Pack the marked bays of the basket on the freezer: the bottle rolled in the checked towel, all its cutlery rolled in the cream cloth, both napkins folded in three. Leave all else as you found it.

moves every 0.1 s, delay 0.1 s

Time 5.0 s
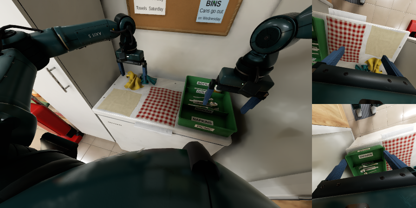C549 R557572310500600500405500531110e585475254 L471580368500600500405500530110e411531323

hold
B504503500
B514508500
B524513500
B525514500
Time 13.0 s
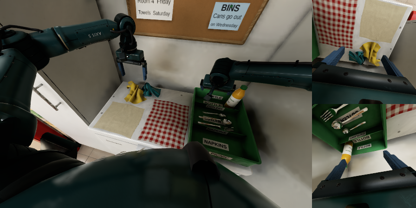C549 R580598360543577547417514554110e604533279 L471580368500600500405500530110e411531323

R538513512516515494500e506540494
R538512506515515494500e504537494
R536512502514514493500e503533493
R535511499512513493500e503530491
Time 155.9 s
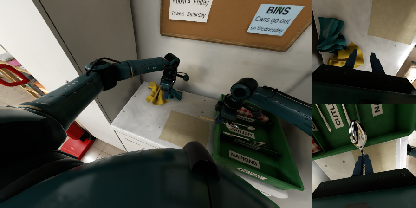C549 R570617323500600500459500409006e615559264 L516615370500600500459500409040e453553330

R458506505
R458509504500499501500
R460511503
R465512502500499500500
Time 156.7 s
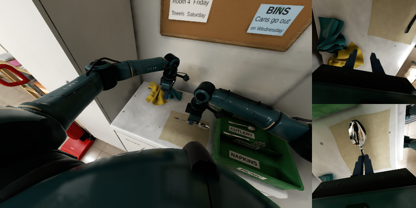C549 R542625325500600500461500408006e599566276 L516616370500600500459500409040e453553329

R496517499
R497518499
R498518500
R499512501
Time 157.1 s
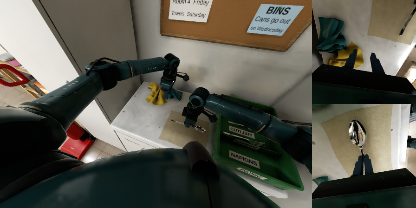C549 R540632325500600500461500408006e597570275 L516615370500600500459500409040e453553330

hold
hold
hold
R501504499
R501508499
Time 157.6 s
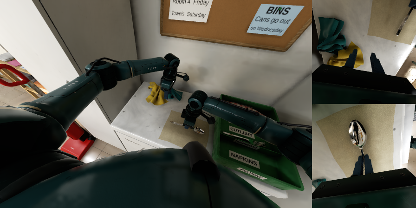C549 R540635325500600500461500408006e597571275 L516615370500600500459500409040e453553330

R501510499
R501509500
R501510500
R501509500
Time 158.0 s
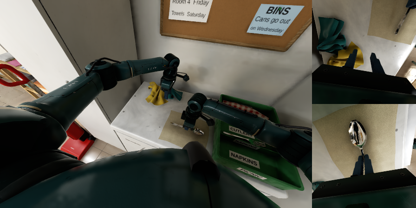C549 R541639325500600500461500408006e596572274 L516615370500600500459500409040e453553330

R501506500
R500502500
hold
hold
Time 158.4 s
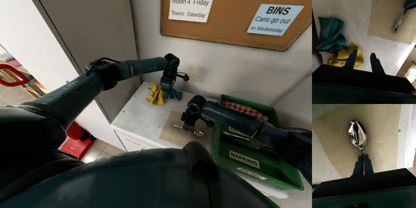C549 R541641324500600500461500408006e596573274 L516615370500600500459500409040e453553330

R500501500
R500502500
R500504500
R500504500
R500505500
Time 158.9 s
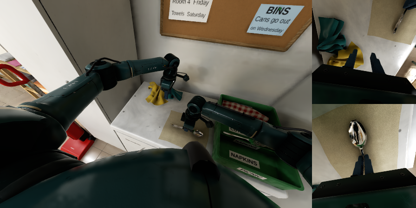C549 R541642324500600500461500408006e596574274 L516615370500600500459500409040e453553330

R500505500
R500505500
R500500500
hold
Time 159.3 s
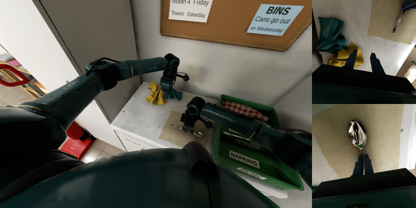C548 R541643325500600500461500408006e595574274 L516615370500600500459500409040e453553330

hold
hold
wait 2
R501500500500500500516
hold
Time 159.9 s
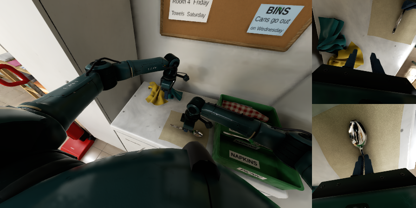C549 R541643325500600500461500408006e596574274 L516615370500600500459500409040e453553330

R500500499
hold
hold
hold
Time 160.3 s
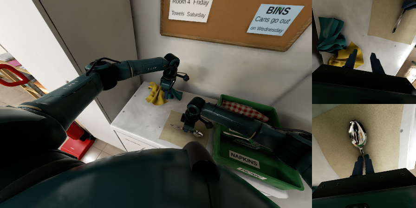C549 R541643324500600500461500408017e596574274 L516615370500600500459500409040e453553330

hold
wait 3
R500494500
R500488500500500500503
R500483501
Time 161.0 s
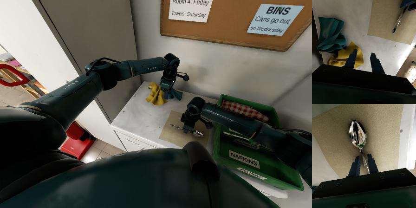C549 R541642324500600500461500408022e596573274 L516616370500600500459500409040e453553329

R501480501
R506475500
R512470498
R520467498
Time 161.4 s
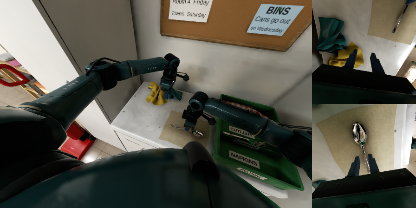C549 R543633324500600500461500408025e600569274 L516616370500600500459500409040e453553329

R524469497500500500503
R528477497
R530486496
R534492496
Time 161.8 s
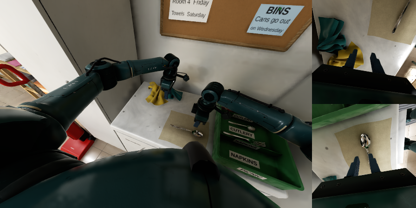C549 R553621323500600500461500408028e608564269 L516615370500600500459500409040e453553330

R538495495499499500500
R544496494
R547497494e522488476
R550497493
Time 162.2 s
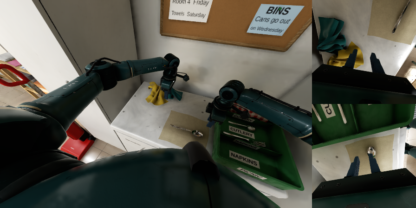C549 R570619321500600500462500408028e617560260 L516616370500600500459500409040e453553329

R550498492500499499500
R549498492
R546499493
R543500492
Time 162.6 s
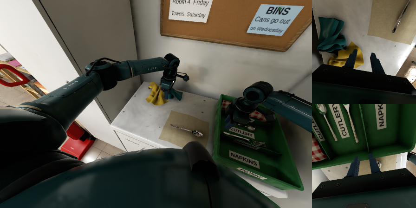C549 R590618318500600500462500407028e624557249 L516616370500600500459500409040e453553329

R539502492
R537506492
R535511492
R530516493
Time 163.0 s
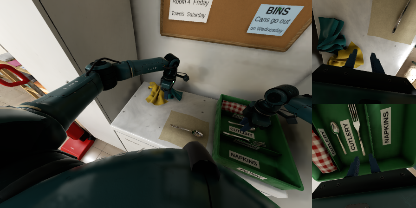C549 R607620315500600500462500407028e627556242 L516616370500600500459500409040e453553330

R523518494
R513518496
R507518498
R502519500500499500500
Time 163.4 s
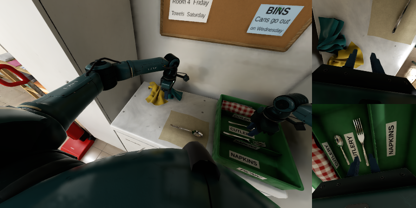C549 R615627313500600500462500407028e627558240 L516616370500600500459500409040e453553330

R501518500
R500511500
hold
hold
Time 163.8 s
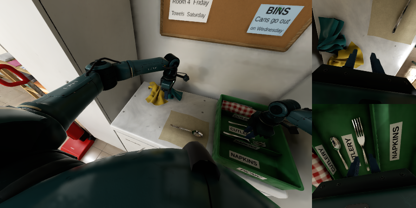C549 R615633313500600500463500407028e626560241 L516616370500600500459500409040e453553329

hold
R500500500
R500503500
R500507500
R499511500
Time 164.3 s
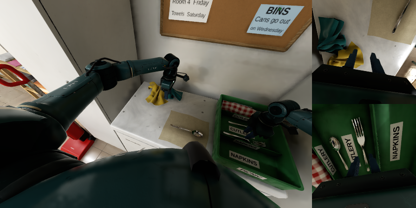C549 R615634313500600500463500407028e626560241 L516616370500600500459500409040e453553330

R499512500
R499512500e498503505
R499512501e499500504
R499512501500500500497e498503504
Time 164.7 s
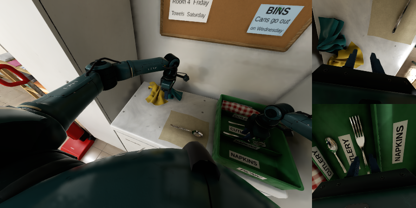C549 R615640313500600500463500407028e625561242 L516615370500600500459500409040e453553330

R499512500
R500509500
hold
hold
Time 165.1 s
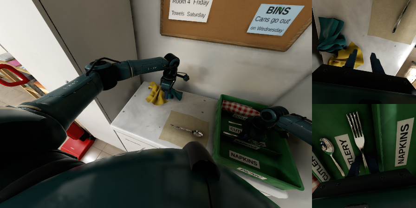C549 R615643313500600500463500407025e625563243 L516615370500600500459500409040e453553330

hold
hold
R500500500
hold
hold
R500500500500500500475
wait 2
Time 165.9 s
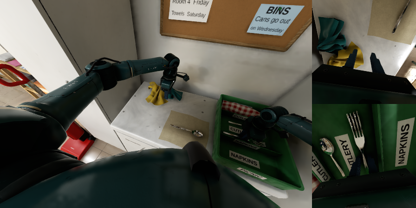C549 R615643313500600500463500407011e625563243 L516615370500600500459500409040e453553330

hold
hold
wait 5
R499496500
R499491500
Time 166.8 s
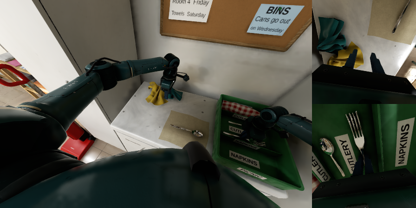C549 R615643313500600500463500407006e625562243 L516615370500600500459500409040e453553330

R499486500
R499484500
R498481501
R496476502
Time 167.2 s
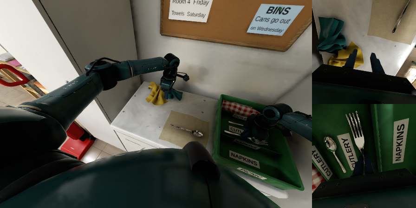C549 R614636313500600500463500407006e626560242 L516615370500600500459500409040e453553330

R493469504
R489465504
R486467505
R483473506
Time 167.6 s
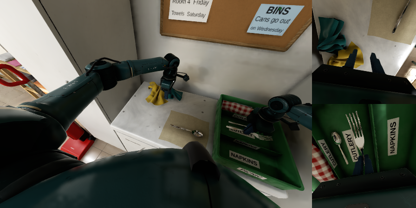C549 R610623315500600500463500407006e627556242 L516615370500600500459500409040e453553330

R479483507
R475491508
R468496508500501500500e494499516
R461498508
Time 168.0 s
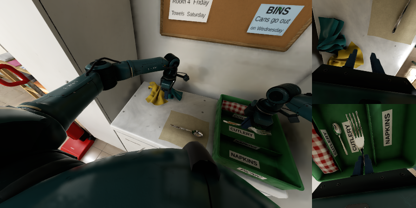C549 R602618318500600500463500407006e625556247 L516615370500600500459500409040e453553330

R455499507
R451499507500501501500
R450499506
R451500506
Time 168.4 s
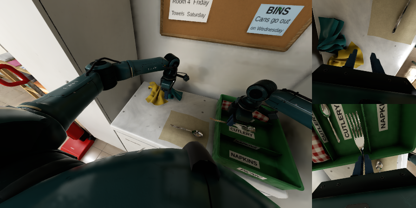C549 R582617321500600500461500408006e620558257 L516615370500600500459500409040e453553330

R455501505
R457502504
R458505503
R458510502
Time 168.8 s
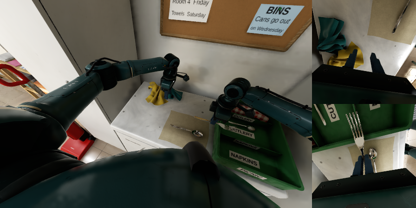C549 R561618322500600500461500408006e612562266 L516615370500600500459500409040e453553330

R460513501
R464515501
R472516501e483507512
R480515501
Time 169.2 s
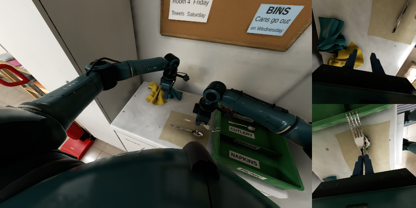C549 R548623323500600499461499408006e603566273 L516615370500600500459500409040e453553329

R488515501
R492515500
R494515500
R495515501
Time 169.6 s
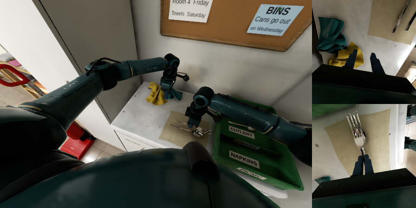C549 R543630323500600499461499408006e600569274 L516616370500600500459500409040e453553329

R497515501
R498515500
R499509500
hold
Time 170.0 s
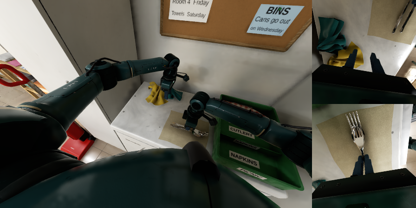C549 R541636323500600500461500408006e598571274 L516616370500600500459500409040e453553329

R500500500
hold
R500500500500501499500
R500501500
R500503500500500500500
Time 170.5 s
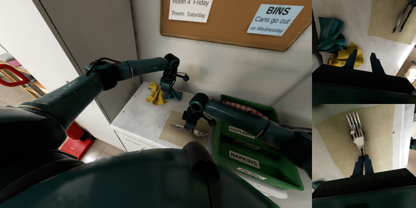C549 R541636323500600500461500408006e598572274 L516616370500600500459500409040e453553329

hold
R500503500
R500503500
R500504500
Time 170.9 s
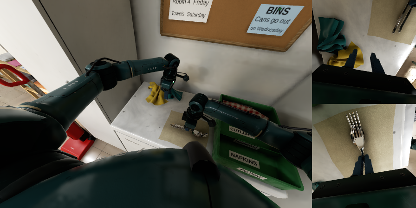C549 R541637323500600500461500408006e598572274 L516616370500600500459500409040e453553329

R500503500
R500503500
R500503500
R500503500
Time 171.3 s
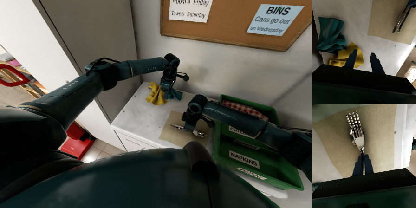C549 R541639323500600500461500408006e597573273 L516616370500600500459500409040e453553329

R500503500
R500503500
R500503500
R500503500
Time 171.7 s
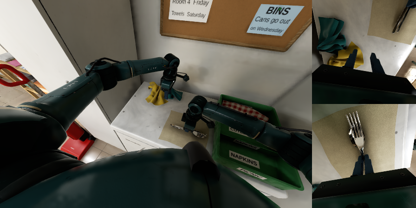C549 R541640323500600500461500408006e597573273 L516616370500600500459500409040e453553329

hold
hold
hold
R500501500500500500513
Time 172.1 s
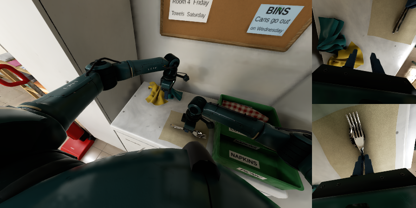C549 R541641323500600500461500408006e597574273 L516616370500600500459500409040e453553329

hold
hold
hold
hold
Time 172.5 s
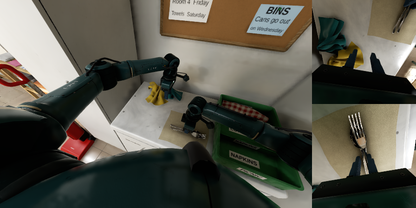C549 R541641323500600500461500408019e597574273 L516616370500600500459500409040e453553329

hold
hold
hold
R500495500
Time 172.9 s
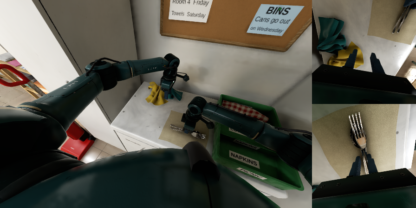C549 R541641323500600500461500408019e597574273 L516616370500600500459500409040e453553329

R500490500500500500503
R501486500
R502484500
R505479502
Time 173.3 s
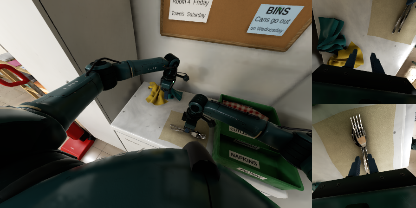C549 R542635323500600500461500408022e598572273 L516616370500600500459500409040e453553329

R511475503
R520472505
R527472505500500500503
R531477507
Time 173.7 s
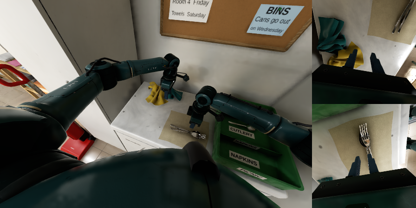C549 R551623325500600500461500408026e603566272 L516616370500600500459500409040e453553329

R533484506
R536490506e516488490
R539494506e516489489
R542497505500499500500e516491487
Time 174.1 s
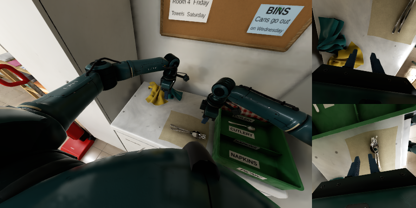C549 R566620328500600500461500408025e610561268 L516616370500600500459500409040e453553330

R546497505
R549497505
R549497504
R549498504
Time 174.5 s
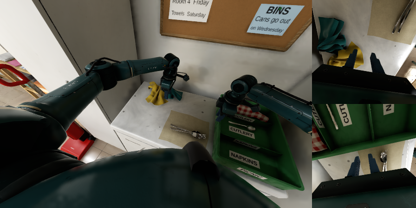C549 R584619330500600500462500408025e617558262 L516615370500600500459500409040e453553330

R548498504500499500500
R545499503
R541500503
R539503503
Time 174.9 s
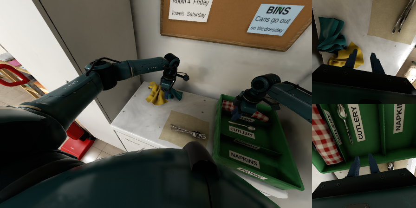C549 R605618332499600500463500407025e620557258 L516615370500600500459500409040e453553330

R539505503
R537510502
R534513502
R526515501
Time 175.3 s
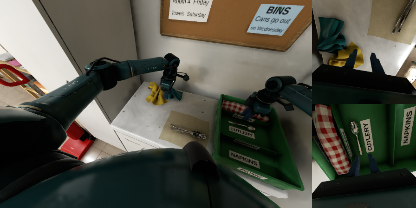C549 R620623333500600501462500407025e620557258 L516615370500600500459500409040e453553330

R519515500
R511517499e498502503
R507518499499500500500
R504518500
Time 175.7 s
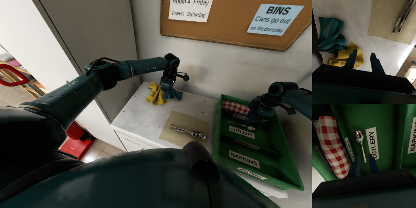C549 R624630333500600500463500407025e618559259 L516616370500600500459500409040e453553330

R502518499
R501512499
hold
hold
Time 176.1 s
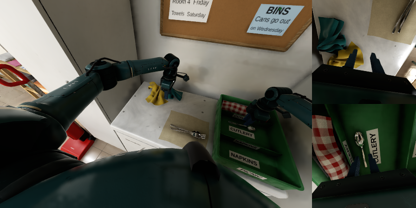C549 R624634332500600500463500407025e617561260 L516616370500600500459500409040e453553330

hold
R501506500
R501513500
R501516500500501499500
R501515500
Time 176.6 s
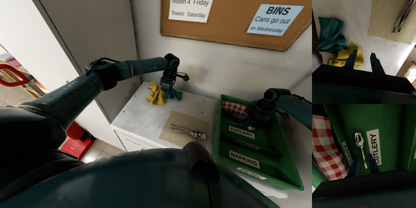C549 R625637332500600500462500407025e616563260 L516616370500600500459500409040e453553330

R502515500500502500500
R501514500
R500509500
hold
